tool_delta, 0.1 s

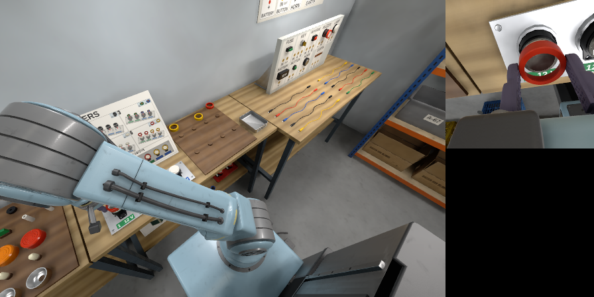R -403 598 228, -5 100 6, 76 0 65, 48. Base. Camera 1467, 0 77 64, 100 0 0

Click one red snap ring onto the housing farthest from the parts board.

R500500504500500500488 B500500500
